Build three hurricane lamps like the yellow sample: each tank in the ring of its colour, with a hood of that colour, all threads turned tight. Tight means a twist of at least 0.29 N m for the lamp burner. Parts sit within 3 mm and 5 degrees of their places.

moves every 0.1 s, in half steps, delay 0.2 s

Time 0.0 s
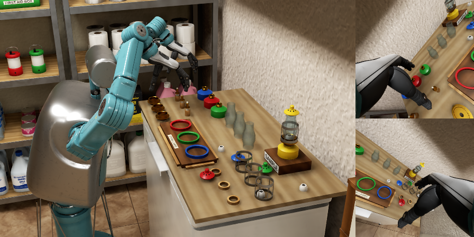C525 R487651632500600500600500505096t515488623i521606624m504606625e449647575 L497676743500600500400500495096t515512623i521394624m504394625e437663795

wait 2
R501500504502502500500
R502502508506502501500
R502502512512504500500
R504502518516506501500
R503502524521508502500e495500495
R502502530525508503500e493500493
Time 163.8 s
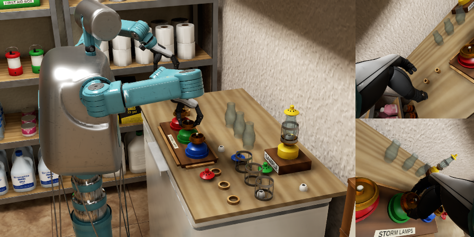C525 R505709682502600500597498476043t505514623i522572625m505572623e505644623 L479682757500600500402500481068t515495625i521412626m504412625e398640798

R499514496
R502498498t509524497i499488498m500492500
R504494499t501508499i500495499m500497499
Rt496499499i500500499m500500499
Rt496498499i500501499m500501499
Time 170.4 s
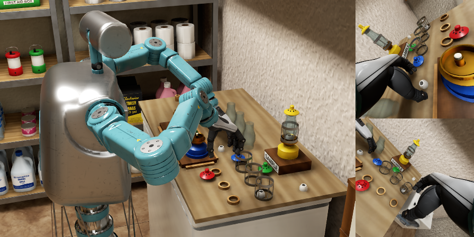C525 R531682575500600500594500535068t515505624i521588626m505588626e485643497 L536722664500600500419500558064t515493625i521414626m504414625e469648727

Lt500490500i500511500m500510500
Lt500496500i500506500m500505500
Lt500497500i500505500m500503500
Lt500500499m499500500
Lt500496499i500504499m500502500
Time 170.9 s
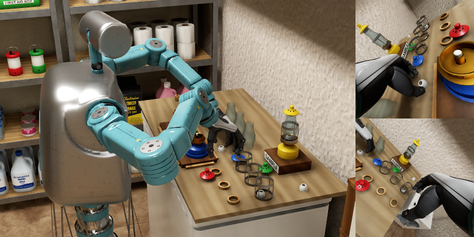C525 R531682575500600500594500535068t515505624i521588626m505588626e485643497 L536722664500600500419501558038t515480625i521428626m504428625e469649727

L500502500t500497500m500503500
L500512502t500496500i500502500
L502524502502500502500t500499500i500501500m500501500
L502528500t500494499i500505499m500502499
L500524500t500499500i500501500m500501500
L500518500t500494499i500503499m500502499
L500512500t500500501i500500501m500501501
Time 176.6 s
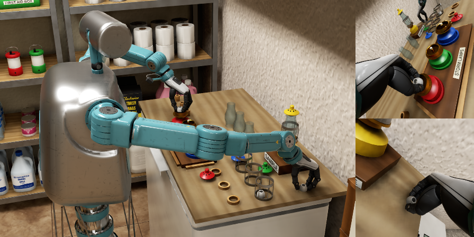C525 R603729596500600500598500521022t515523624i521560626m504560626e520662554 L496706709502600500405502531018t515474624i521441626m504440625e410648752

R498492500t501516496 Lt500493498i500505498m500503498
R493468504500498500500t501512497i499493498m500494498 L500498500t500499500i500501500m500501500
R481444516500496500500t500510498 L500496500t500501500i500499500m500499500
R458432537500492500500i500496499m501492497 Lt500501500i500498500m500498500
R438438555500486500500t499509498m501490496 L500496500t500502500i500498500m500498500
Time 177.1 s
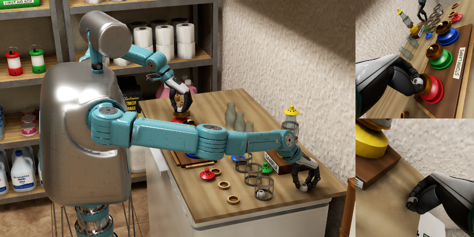C525 R602725596500600500598500522014t516529624i521555624m503562626e520659551 L496705709502600500405502531020t515475624i521441626m504440626e410648752

R425452566500484500500t499511498m501489496e498460478 L500496502t500502500i500497500m500497500
R418466571500482502500t499513497i500497500 L500496500t500506500i500490500m500491500
R415476574500482502500t499515495i500497499m501489495 L500496500t500509500i500486500m500487500
R415482576500482502500t499515495i500496499m501488495 L500488500t500506500
R417484576500482500500 L500470500500498500500t500501500i500494499
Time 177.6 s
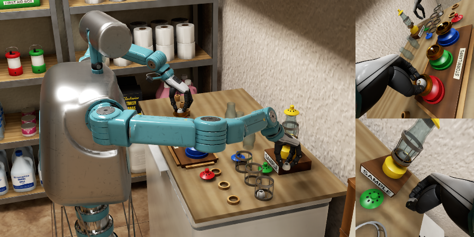C525 R587713610501600500595500533013t516530624i521554624m504562626e519651545 L496704709502600500405502531027t515478624i521436626m504435626e410648752

R415484574500482502500e505484524 L498450500500492500500
R415484574500482502500e503480526 L496436503500482500500
R415484574500482500500e505484534 L496434503500472502500
R415486576500482500500t498510497i499500500e504488540 L496444503500466502500e505478497
R415486576500482502500 L496456503500466502500
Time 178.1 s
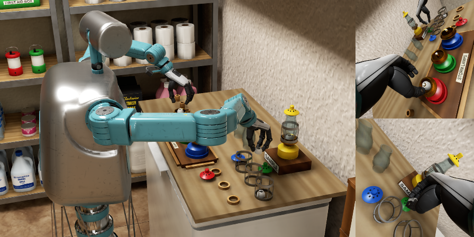C525 R562708631500600500587500549012t516530624i521553624m504562626e520646551 L495693709502600500403502522042t515482624i521425625m504425626e409646752

R417484574500482502500 L495462503500466500500
R415484574500482502500 L495470503498466502500
R415484576500482500500t498510497i500501500m501489495e498484562 L496478501498470502500
R415484576500480500500 L498486500500478502500
R417486574500482500500 L498494502500486500500
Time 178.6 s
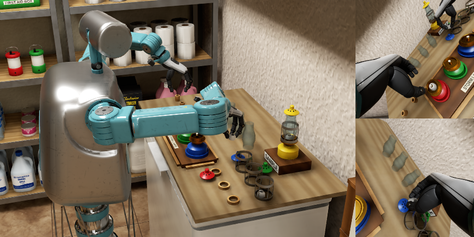C525 R540704651500600500578500562013t516530624i521553624m504562626e520643565 L494683710500600500400500492042t515482624i521425625m504425626e411641752

R415484574500482502500 L498498500500492500500
R415486574500482502500 L498504500500496500500
R417488574500482500500e480494575 L500506500500498500500
R422492571502484500500e478496572
R432496558502486500500e480512561
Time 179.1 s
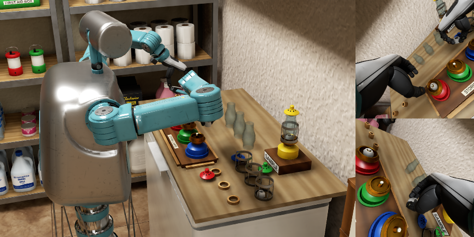C525 R517700670500600500567501574014t516529624i521554624m504562626e517642583 L494682710500600500402500482042t515482624i521425625m504425626e412641752

R453500540500490500500e487530539
R472504524500494500500e494536522
R488508511e498532511
R495506505502498500500e500522502
hold
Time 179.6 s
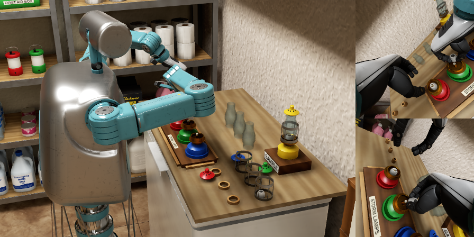C525 R504700682500600500560500580014t516529624i521554624m504562626e513648593 L494682710500600500402500481042t515482624i521425625m504425626e413641752

hold
hold
R496500501496500493500
R491500504493500485500
R489500506493500485500
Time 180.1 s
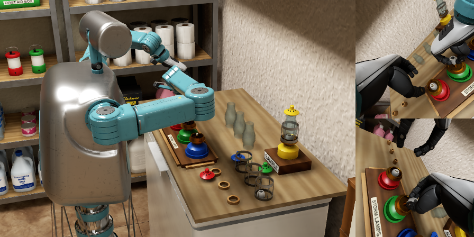C525 R504700682501600500559499581014t516529624i521554624m504562626e513648593 L494682710500600500402500481042t515482625i521425625m504425626e413641752

R493500504496500489500e491506518
R496500501498500492500e497516507
R496500501499500494500e497516507
hold
Rt497510497m501488494
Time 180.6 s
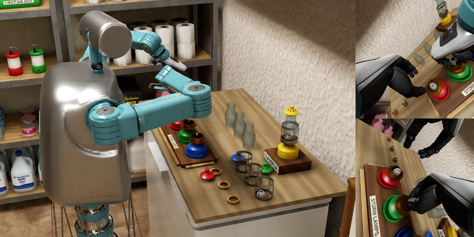C525 R502700683511599496559496581014t516529624i521554624m504562626e511649597 L494682710500600500402500481042t515482624i521425625m504425626e413641752

hold
hold
R500510500
R500520500
R500524500
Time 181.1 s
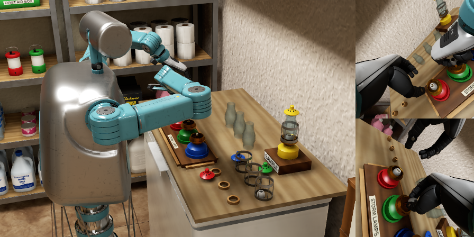C525 R502700683512599496559496581014t515529624i521554624m504562626e511650598 L494682710500600500402500481042t515482624i521425625m504425626e413641752

R500520500e500526500
R500514500e500530498
R500510500e500524498
R502506500e500512498
hold
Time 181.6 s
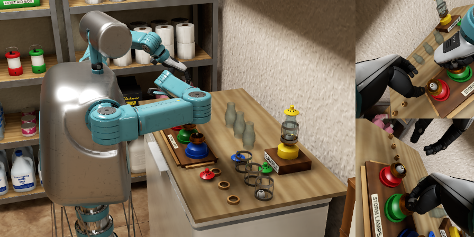C525 R502705683512599496559496581014t514528624i521554624m504562626e511655598 L494682710500600500402500481042t515482625i521425625m504425626e413641752

hold
Rt499512497
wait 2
Rt500506499m500494498
R498498498t500500499m500499500
Rt500499500i500501500m500501500
R500496500t500498500i500502500m500501500
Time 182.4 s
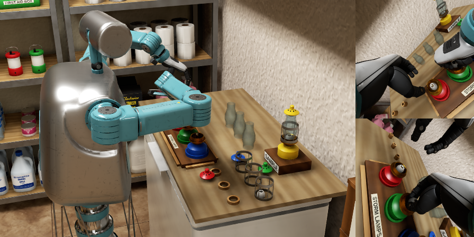C525 R502706683512599496559496581015t514529624i521554624m504562626e511656597 L494682710500600500402500481042t515482624i521425625m504425626e413641752

R500496500t500498500i500503500m500502499
R500496500t500497500i500504500m500502499
R500496500t500492500i500514501m500509499
R500492500t501490501i500517501m500511500
R505474495t501494501
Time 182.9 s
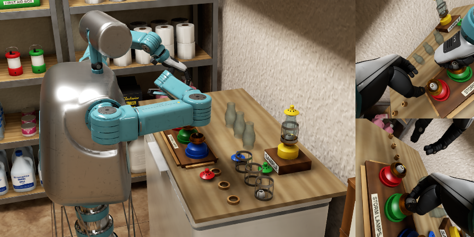C525 R502705683512599496559496581020t514526624i521557624m504565626e511656597 L494682710500600500402500481042t515482625i521425625m504425626e413641752

R511458484t501501500i500504500m500501500
R530460455500500502500t500498500i500505500m500503500
R551474427501502504500t500492500i500510500m500508500
R562490410501502504500t500486500i500516500m500514499
R561500408501500504500t500488500m500512499e528500396
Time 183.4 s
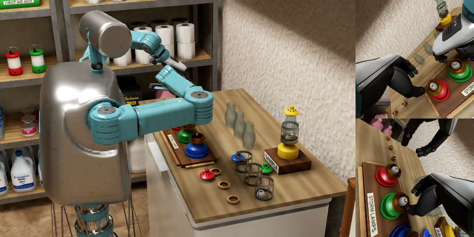C525 R505698679512599496559496581040t515519624i521573625m504574626e514653593 L494682710500600500402500481042t515482624i521425625m504425626e412641752

R560508411499500504500m500507500e520502398
R560510411499502504500e512506398
R562512410501502504500e504510397
R561512408e497508394
R559512409501502504500
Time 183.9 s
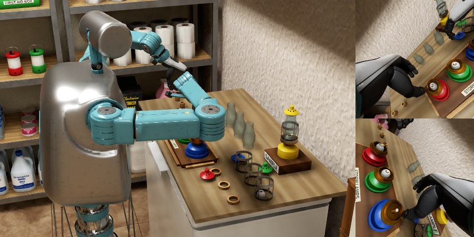C525 R522698653508600497560498580069t515505624i521589625m504589626e521654560 L494682710500600500402500481042t515482624i521425625m504425626e412641752

R560512411
R562512412501502504500
R562512410
R562512410501500504500
R560512411e469496429
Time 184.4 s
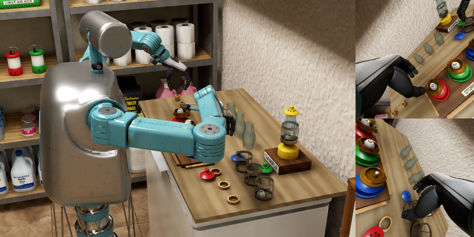C525 R536701632505600498561498579070t515504624i521589625m504589626e517656540 L494682710500600500402500481042t515482624i521425625m504425626e412641752

R560512411501502504500
R561512408
R561514408501502504500
R560514411
R555516420500502502500
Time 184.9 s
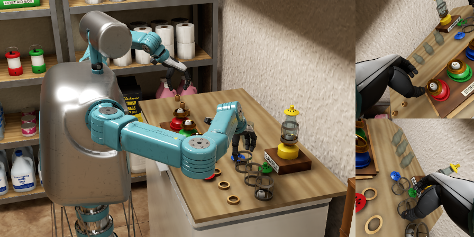C525 R554705606502600499561500579070t515504624i521589625m504589626e508657520 L494682710500600500402500481042t515482624i521425625m504425626e413641752

R549518429500502502500
R535516448
R520514467
R509510486500500500500
R505506495
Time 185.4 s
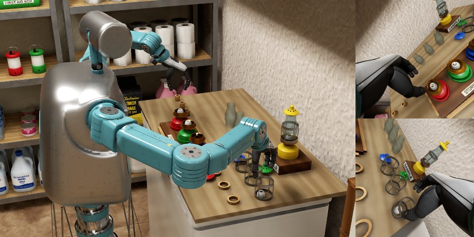C525 R566709588500600500562500578070t515504624i521589625m504589626e504659515 L494682710500600500402500481042t515482625i521425625m504425626e413641752

R502504500
R500502500e500492500
hold
hold
hold
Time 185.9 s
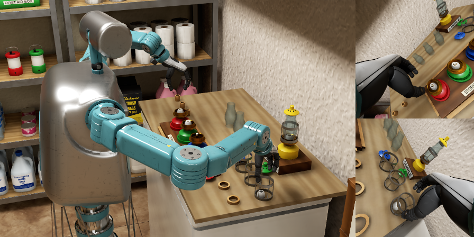C525 R567710587500600500562500578070t515504624i521589625m504589626e504658515 L494682710500600500402500481042t515482624i521425625m504425626e413640752

L516506478
L534514455500502500500
L551522431500504500500e594460479
L563524418500506500500e608456470
L568524411
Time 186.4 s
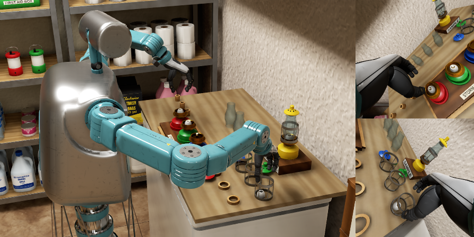C525 R567710587500600500562500578070t515504624i521589625m504589626e504658515 L498684704500600500402500482042t515482625i521425625m504425626e424636750

L566526409500504498500
L566528411500506498500
L568528411e602490437
L568526411500504498500
L566526411500506498500
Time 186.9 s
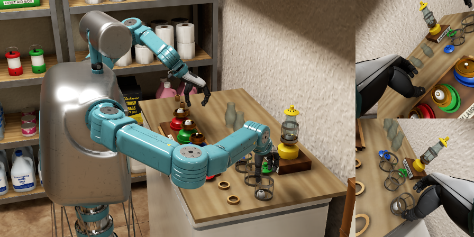C525 R567710587500600500562500578070t515504624i521589625m504589626e504658515 L516691681499600500401500487042t515482625i521425625m504425626e454630736

L566526411498506498500
L568526411498506498500e573518418
L568528411500504500500e566516413
L568528411500504500500e560524411
L568528413500506498500e550528413
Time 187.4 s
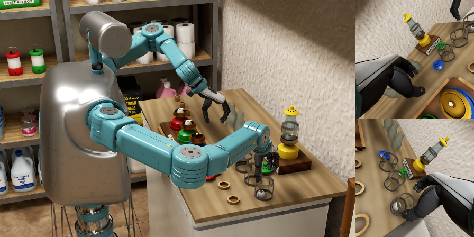C525 R567710587500600500562500578070t515504624i521589625m504589626e504658515 L532697660500600500400500491042t515482625i521425625m504425626e471632720

L566528413e543530408
L561530418500504498500
L557530426500504498500
L542524447500504498500
L527518470t500502500i500498500m500498500e508538468
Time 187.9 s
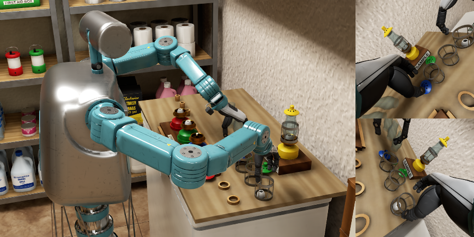C525 R567710587500600500562500578070t515504624i521589625m504589626e504658515 L550706635499600500400499495042t515482625i521425625m504425626e486642691

L514512489t500507500i500492500m500493500e504536489
L507510496t500513500i500487500m500487500e500526500
Li500488500
Li500493500
hold
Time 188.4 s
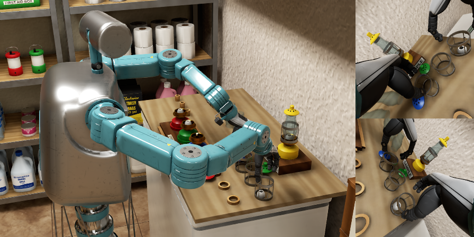C525 R567710587500600500562500578070t515504624i521589625m504589626e504658515 L555710629499600500400499497055t515488625i521418625m504418626e487648686

hold
Lt500501500
L500508500t500498500i500502500m500501500
L500518502t500492500i500505500m500502499e500524502
L500526502t500498500i500502500m500501500e499538504
L500526502t500493500i500505500m500504500e499536504
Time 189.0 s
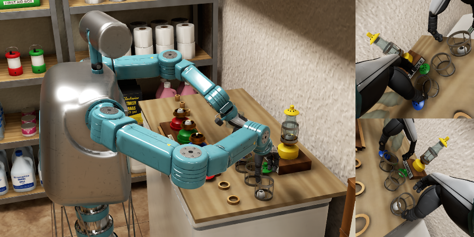C525 R567710587500600500562500578070t515504624i521589625m504589626e504658515 L555710629500600500400500497069t515495625i521411625m504411626e487649686

L500522500t500499500i500503500m500502500e498528502
L502516500t500496500i500505500m500505500e498522500
L502510500t500502500i500505500m500505500e498518500
L500506500i500501500m500505500e498516500
Lt500501500m501500500e498512502
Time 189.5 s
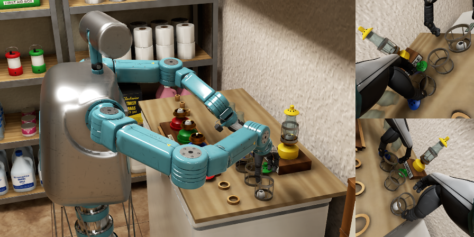C525 R567710587500600500562500578070t515504624i521589625m504589626e504658514 L556716629500600500400500497058t515490625i521418625m504416625e487658686

Lt500491500i500503500m500501500
Lt501484499i499508500m500502500
Lt501481498i499512499m500505499
hold
L500498500t501482498i500513499m500508499
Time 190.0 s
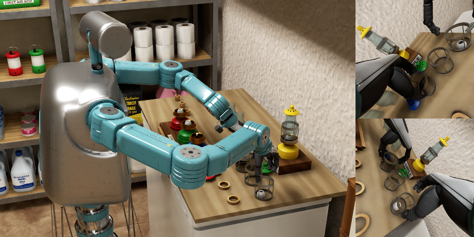C525 R567710587500600500562500578070t515504624i521589625m504589626e504658515 L555717629500600500400500497056t515489625i521418625m504418626e487659687

L498474502e497502507
L496448509e497494517
L483426526500502500500e494474542
L466418544500504500500e489460565
L454426564500504500500e480462584
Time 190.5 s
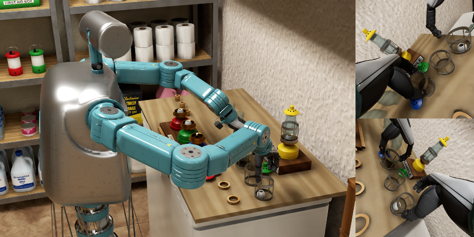C525 R567710587500600500562500578070t515504624i521589625m504589626e504658515 L555710630500600500400500497055t515488625i522419626m504419626e486657691

L444442576500506500500e470470594
L437458584500506502500
L436468588500506502500
L434478589500506502500
L434480591500506502500
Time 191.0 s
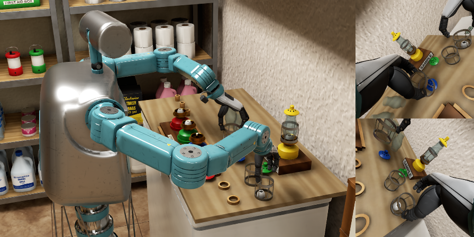C525 R567710587500600500562500578070t515504624i521589625m504589626e504658515 L543695646501600500400501501055t515488625i522419626m504419626e480651710

L432480591500506502500e426486588
L432480589500506502500
L432482589
L434482589500504502500
L434482591500506502500
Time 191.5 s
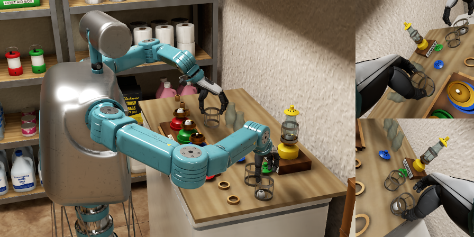C525 R567710587500600500562500578070t515504624i521589625m504589626e504658515 L524688672501600500400501507054t515488625i522420626m504419626e458649737

L432482591500506502500
L432486591500506502500
L434490589500506502500
L439500584500506502500
L445510574
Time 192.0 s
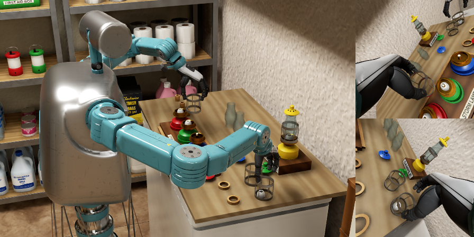C525 R567710587500600500562500578070t515504624i521589625m504589626e504658515 L508684693501600500401501511054t515488625i522420626m504419626e435649749

L461518551498504500500
L479520527
L494518511500500502500
L499512504
hold
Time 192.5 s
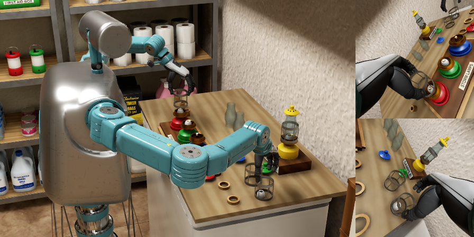C525 R567710587500600500562500578070t515504624i521589625m504589626e504658515 L496687709501600499401501515054t515488625i522420626m504419626e411651752

hold
hold
R500512500t500502500i500498500 L500514500493500497500
R500524502t501508500i500495500m500498499 L498526502489500496500
R500528502t500502500i500498500m500499500 L498530502491500498500
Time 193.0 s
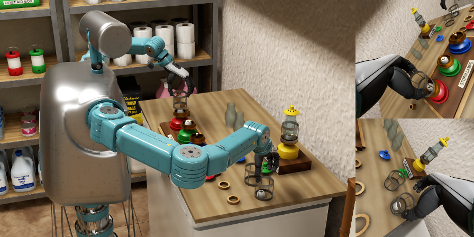C525 R567711587500600500562500578069t515505624i521588625m504589626e504658515 L496689709501600498401501515054t515488625i522420626m504419626e410651752

R500524500t500507500i500495500m500497500 L500524502496500499500
R500520498t500501500i500497500 L500520500
R500514500t500499500i500494500m500495500 L500514500
R500508500i500499500m500495500 L500508500
Rm500495500
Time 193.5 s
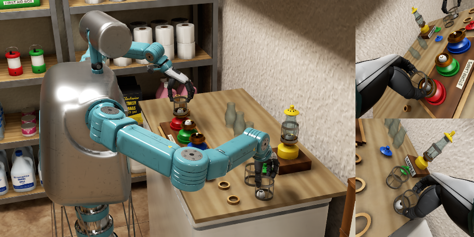C525 R567716587500600500562500578060t515510624i521583625m504586625e504660515 L495695709502600494401502515054t515488625i522420626m504419626e408652752

Rm500495500
R500502500t500501500i500499500m500499500 L500500498
Rt500508500i500495500m500498500
Rt501515499i500491499m500497499
Rt501518498i500489499m500495499
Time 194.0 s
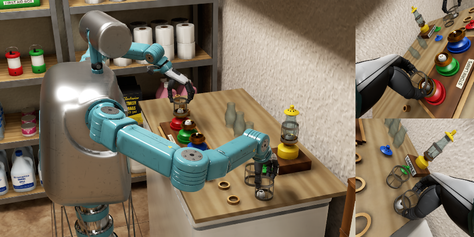C525 R567717587500600500562500578058t515508624i521581625m504581626e504661515 L495696709502600494401503514054t515488625i522420626m504419626e408652752

R500486500m500494498 Lt500491499i499506499m500503499
R500462500t501518498i500488499m500492499 L500498500t499500500i500501500m500501500
R497432505 Lt500501500i500499500m500499500
R493408514 Lt500501500i500498500m500498500
R481404528 Lt500501500i500497500m500497500
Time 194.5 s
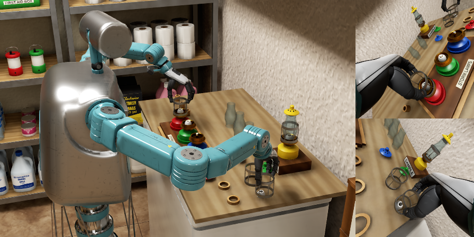C525 R567712587500600500562500578055t515511624i521580625m504581625e504660515 L496696709502600494401503515057t515490625i521419626m504418626e408652752

R469412547e513462514 Lt500502500i500497500m500497500
R458430565 L500488502t500508500i500492500m500492500
R451450579500498500500 L498468502t500508500i500491500m500491500
R444468587 L488450513502494500500
R440482589 L471442530502482502500
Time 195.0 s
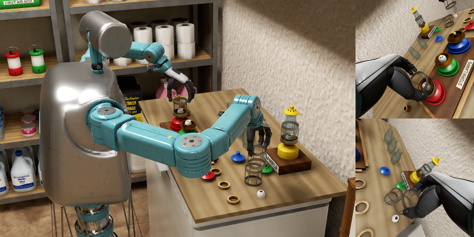C525 R558689601500600500562500578054t515511624i522579625m504580626e508651519 L495693709502600494401503515072t515497625i521410626m504410626e408652752

R439490592 L454446546504474501500
R441496591500498502500e528484558 L446462556505470503500
R441500591 L448478555505470503500m501500500
R441498591500498500500 L454488548505472503500
R439500592 L464498536505480503500e464504493
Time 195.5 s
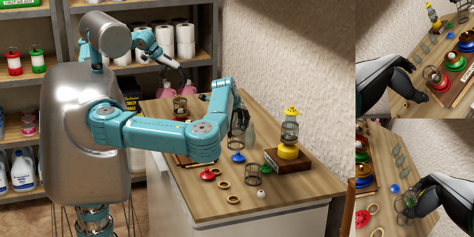C525 R542687624500600500561500579054t515511624i522579625m504580626e515647534 L484681721502600498400501493077t515499625i521407626m504407626e395649750

R441498591 L478504525502488502500e478508494
R440498589 L490506512500494502500
R440498589502498500500 L495506505500496502500
R441498591 L498506502
R441498591e498486600
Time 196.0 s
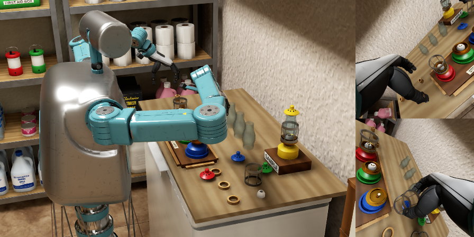C525 R526686648500600500560500580054t515511624i522579625m504580626e520645556 L479682726500600500402500482078t515500625i521407626m504407626e389650749

R441498591500498500500
R439500592
R442504587
R447506580
R457508562
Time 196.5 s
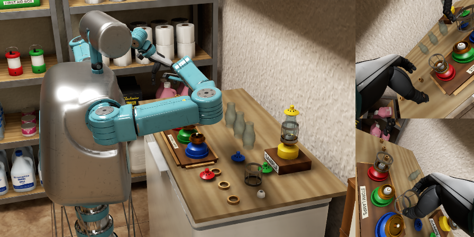C525 R512686670500600499559501580054t515511624i522579625m504580626e518643577 L479682727500600500402500481078t515500625i521407626m504407626e389650749

R472508542
R486508523e490496522
R494508509
R496504503
hold
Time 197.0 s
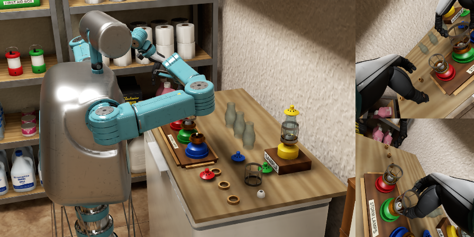C525 R504688682500600500559500580054t515511624i522579625m504580626e513644592 L479682727500600500402500481078t515500625i521407626m504407626e389650749

R500500500
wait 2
R498512498
R497524496
R498530498
R500526500
